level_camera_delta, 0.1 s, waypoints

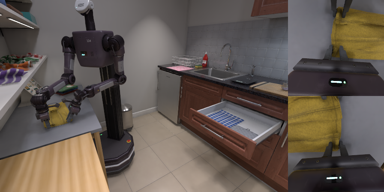R -684 561 817, -5 100 7, 57 9 -82, 23. L -578 558 888, -48 84 -24, -57 -9 82, 22. Base. Camera 1356, -1 39 92, 100 2 0

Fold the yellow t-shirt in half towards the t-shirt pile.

R498502502500500500494 L498501503500500500494 B500500500
